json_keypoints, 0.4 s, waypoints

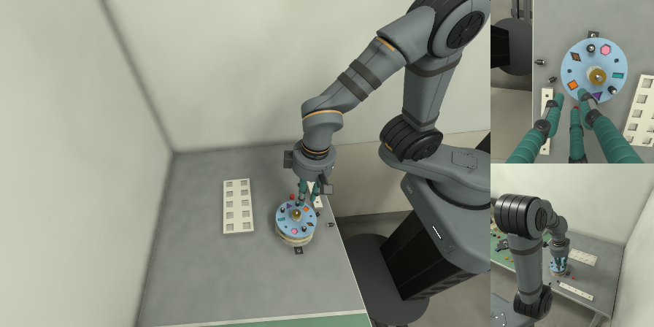R 450 -41 114, 0 0 -100, 65 76 0, 28. Base. Camera 597 338 711, 3 -67 -74, -100 5 -9
{"arm": {"points": [449.4, -40.8, 233.8, 434.4, -59.2, 113.7, 465.4, -22.9, 113.8]}, "base": [0.0, 0.0, 0.000]}

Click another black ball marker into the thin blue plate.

{"arm": {"points": [410.4, -31.6, 218.5, 405.2, -54.8, 98.4, 417.2, -8.5, 98.5]}, "base": [0.0, 0.1, 0.000]}
